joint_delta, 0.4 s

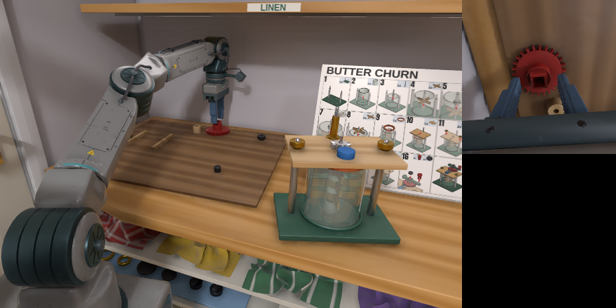R joints -11 64 -70 41 58 98 72, 728 -97 63, 0 -1 -100, -99 17 0, 47. Torso joints 393. Base. Camera -259 -333 390, 89 17 -42, 19 -98 0

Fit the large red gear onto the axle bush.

R478507504550495462476500 B500500500
